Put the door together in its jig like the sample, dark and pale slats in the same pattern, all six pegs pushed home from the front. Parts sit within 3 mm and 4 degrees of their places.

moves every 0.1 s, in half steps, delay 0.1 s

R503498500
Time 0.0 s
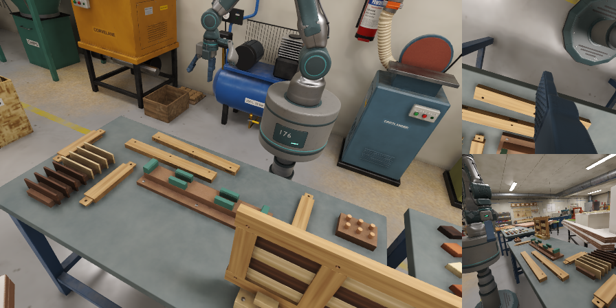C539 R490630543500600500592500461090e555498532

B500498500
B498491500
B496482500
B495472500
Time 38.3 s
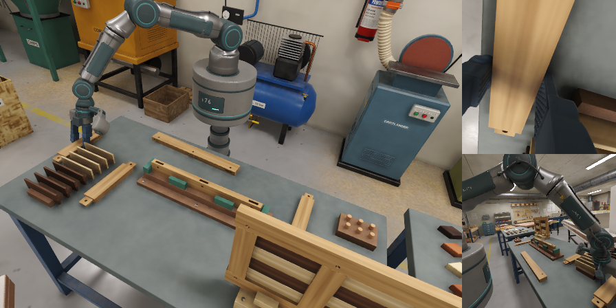C539 R362693481490597477592500460049e425562533

hold
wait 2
R501474502
R501452502501498502500
R498434510506492508500
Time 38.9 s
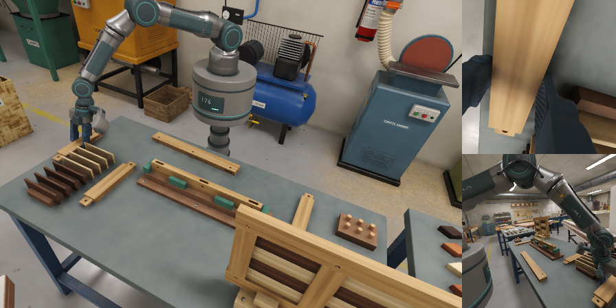C539 R362688481489597477592501461049e425559533

R498436520511484514500
R499442521515478519500
R501450517518474522500
R508456509518470522500
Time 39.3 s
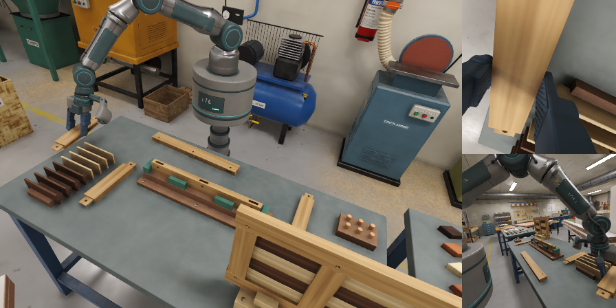C539 R361677485480597484596516476049e430548534

R513456503517470520500
R520458496517470517500
R527460488518470516500
R537462482520470515500
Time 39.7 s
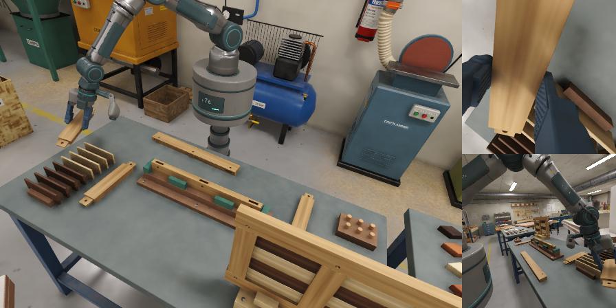C539 R364669485470595490595530501049e437540532

R546462477519468513500
R551464474520468512500
R557466471521470513500
R561468468521472513500
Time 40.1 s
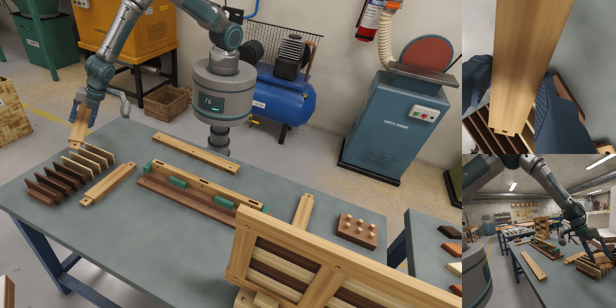C539 R373662480463593495590537524049e444535529

R563468466521472513500
R563466466521472516500
R563468466521472516500
R564468465520472518500
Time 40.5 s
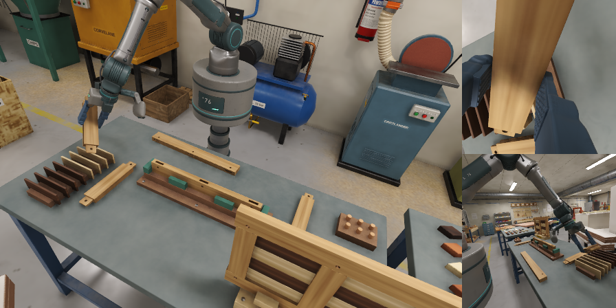C539 R387655471452588501576541550049e458529522

R564470465518472519500
R563470463517472520500
R563470463517470520500
R563474463515470521500
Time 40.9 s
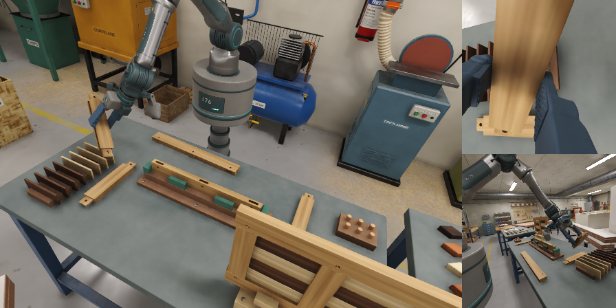C539 R401650463440580501557543570049e469526517

R563474463514470520500
R563476463511470520500
R564476465511470520500
R566478464511468520500
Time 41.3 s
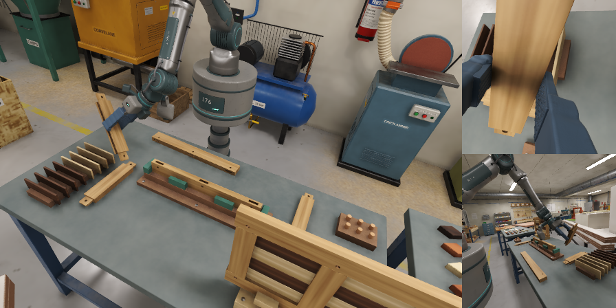C539 R412645456430571494536543583049e477524514

R566480464509468521500
R566482464507468521500
R566482464507468521500
R567480465507468521500
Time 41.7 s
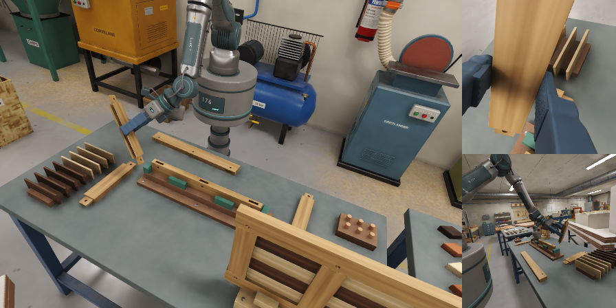C539 R428641447422559479506540592049e490523511

R567480465507468521500
R567480465505468522500
R566482464505468522500
R567482465502468522500
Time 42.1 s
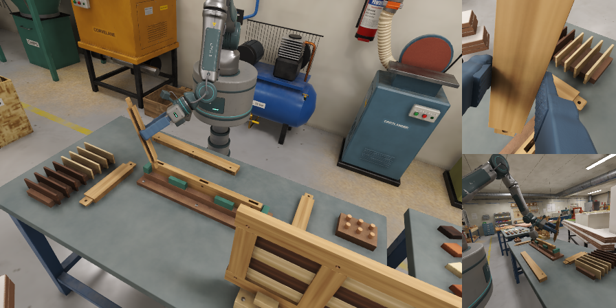C539 R441638440421550465481535592049e497524510

R566482467502468522500
R564484468504468520500
R564484468504468520500
R565486469502466519500
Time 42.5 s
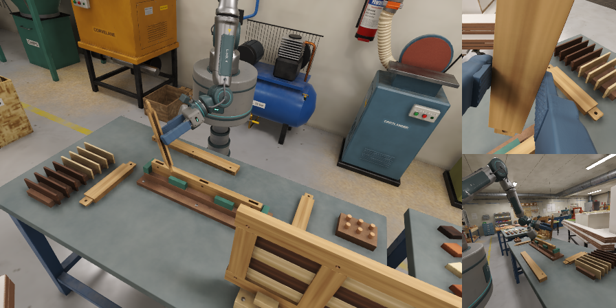C539 R457635431425537445452527584049e506525508

R565486472502466519500
R564488473502466519500
R562492475504466517500
R562496478504464517500
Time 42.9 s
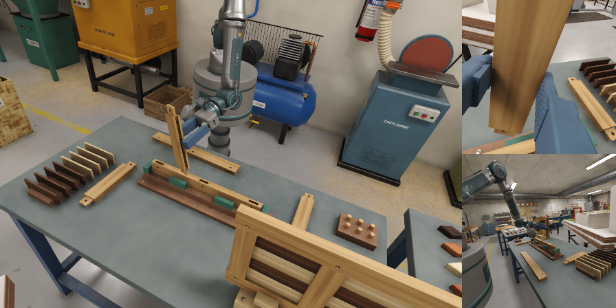C539 R470633426434530431432518572049e510526507

R563498479506464516500
R564500483506466516500
R562504488504468515500
R549508493503472510500
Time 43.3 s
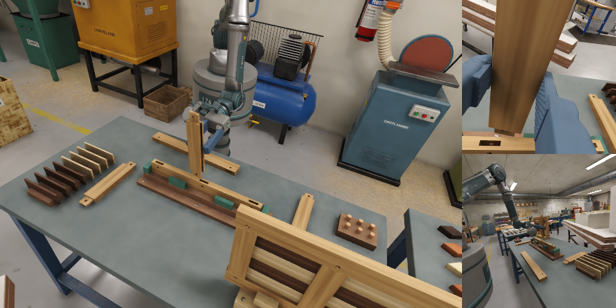C539 R485634421452526416414504550049e514528506

R533512496502480509500
R517508499501490504500
hold
hold
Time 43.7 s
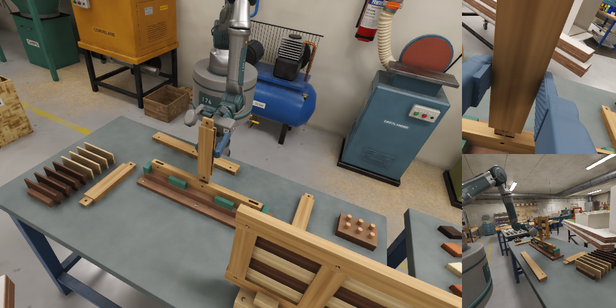C539 R490636420459525412409500542049e514530505

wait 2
R497496503
R495496504
R495496504
hold
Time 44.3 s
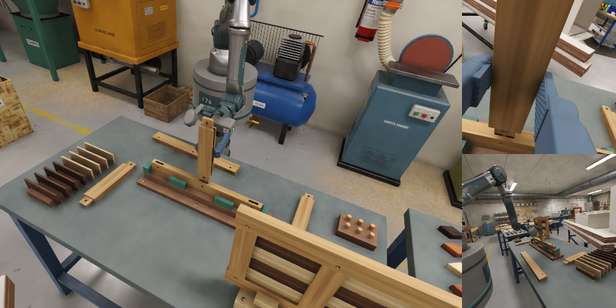C539 R489636420459525412409500542049e514529505

R498496504
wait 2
R498498501
R498502501497498500500
R498506501
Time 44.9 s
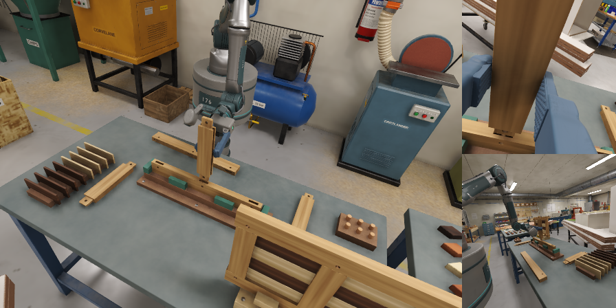C539 R489636420459525412409500542049e514529505

R498508501
R500508503
R500508503
R500508503
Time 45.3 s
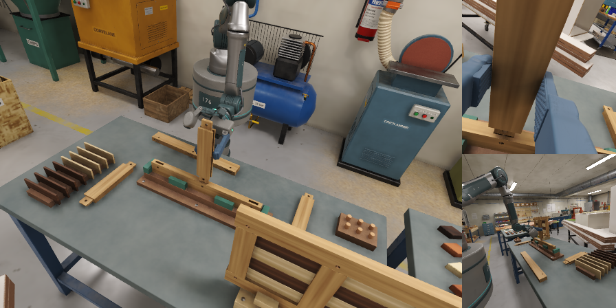C539 R489638420460524412409501541049e513532503

R500508503
R498508504
R498508504
R500508503
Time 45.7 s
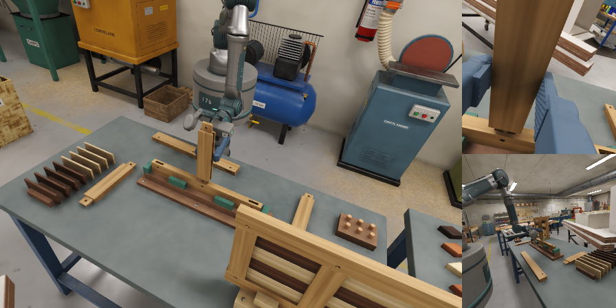C539 R489641420460524412409501541049e514534502

R500508503
R500508503
R500508503
R500508503
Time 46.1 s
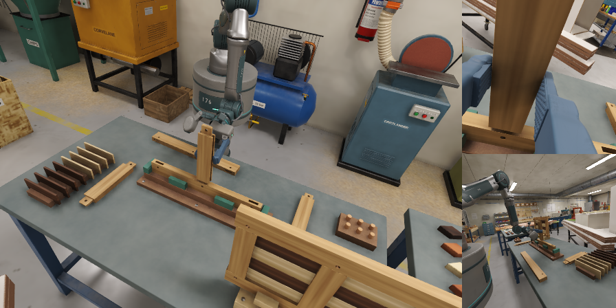C539 R489643420460524412409501541049e514536500

R500508503
R498504504
hold
hold
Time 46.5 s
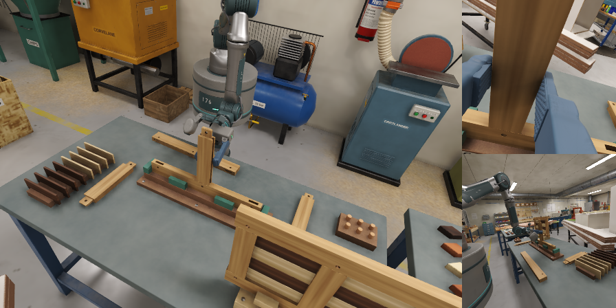C539 R489645420460524412409501541049e514538499

R500498503500500500511
hold
hold
hold
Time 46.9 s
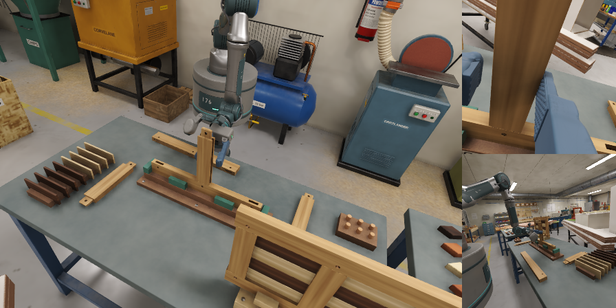C539 R489645420460524412409501541060e514538499

R499496506
R504496520
R511496535
R524498542504502502500
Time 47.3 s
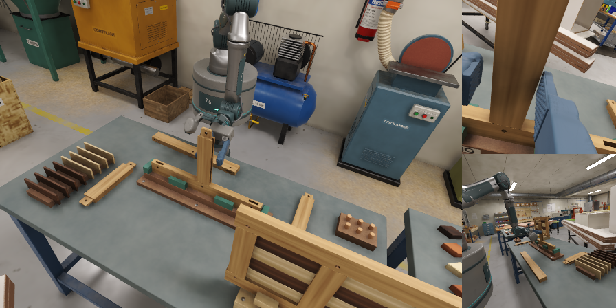C539 R490645422460524412409501541060e514537500

R539506535511506501500
R558516517521510501500
R574524499530512499500
R584526488533512496500
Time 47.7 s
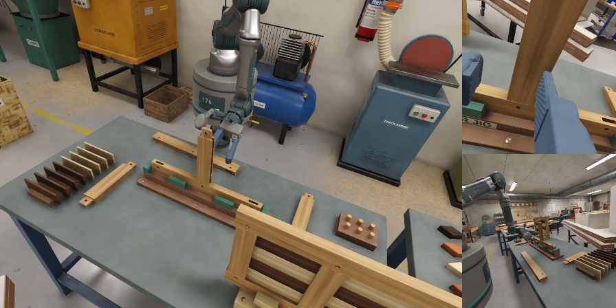C539 R500648427455533417411495546060e523535502

R586526488533512493500
R585526487531510490500
R584524485528508487500
R581524485528506487500
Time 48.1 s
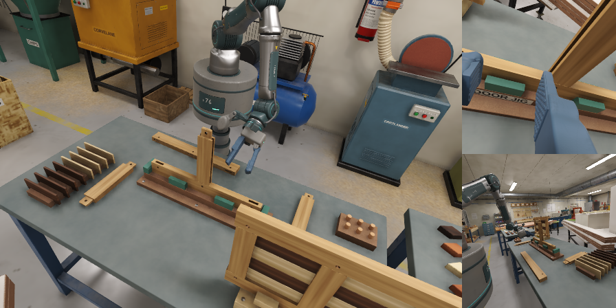C539 R518654424451553431415488551060e535534507

R580524484525506487500
R578524485523504487500
R575522487523502487500
R575524490523502487500
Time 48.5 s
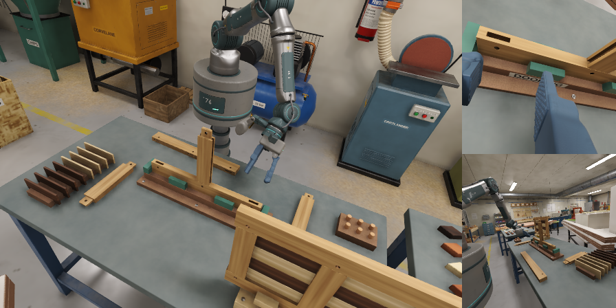C539 R537660420454570446416485552060e544539507

R574524489521502485500
R575524490523500484500
R575522490523500484500
R573524491522500482500
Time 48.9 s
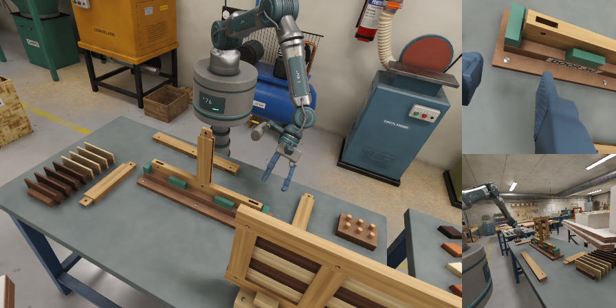C539 R551665418460581458415485551060e547544505

R575526493523500481500
R575524493526498478500
R574524496528498477500
R568524498527498476500
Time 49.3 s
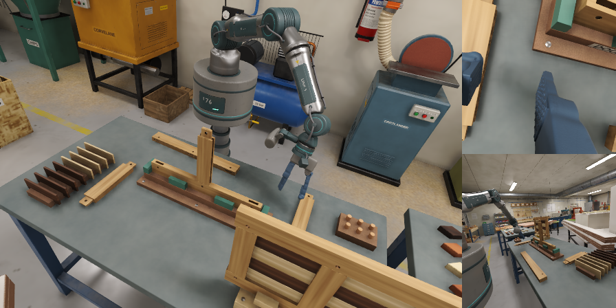C539 R569672415474593476413488548060e551557501

R562524503527498473500
R556522505526496471500
R549522506524496472500
R536522506518496478500
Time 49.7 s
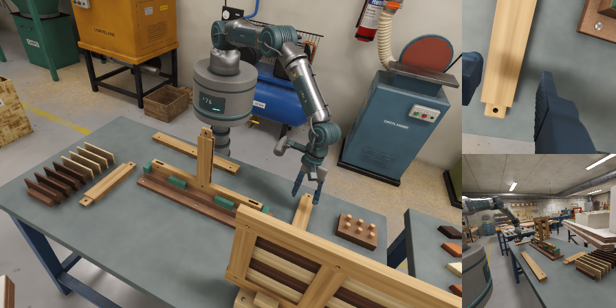C539 R581676415490599492411494544060e551567498

R524522507512498483500
R512512505
R503502503502500496500
R498498504
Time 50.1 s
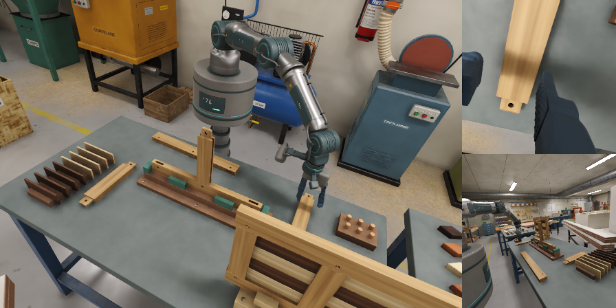C539 R586680416500600500410500543060e549576495

hold
R497500503
R497516503
R497534503
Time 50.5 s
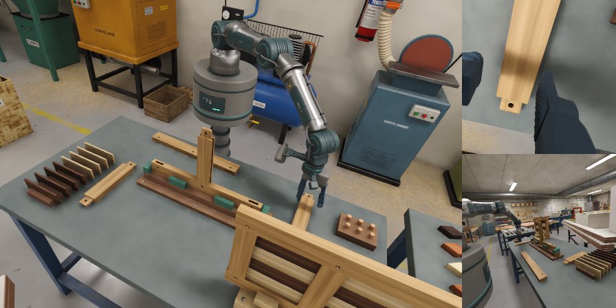C539 R585682416500600500410500543060e549578495

R497546503
R497546503
R500538503
R501524502
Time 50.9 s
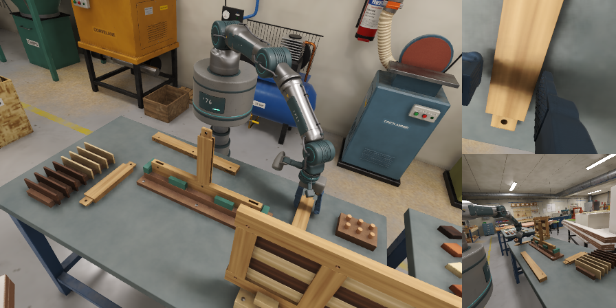C539 R585691416500600500410500543060e549585494

R501510502
R500500503
hold
R498496504498500501480
